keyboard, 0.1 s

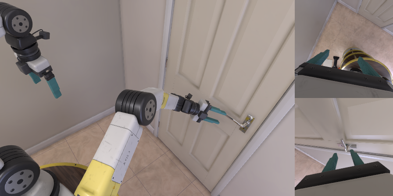R 395 733 618, 93 37 -2, 37 -90 22, 49. L -360 471 529, -2 99 10, 82 8 -57, 110. Camera 1664, 2 70 71, 100 -3 0

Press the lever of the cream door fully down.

R> d1 w1 k1 L> a4 r1 s1
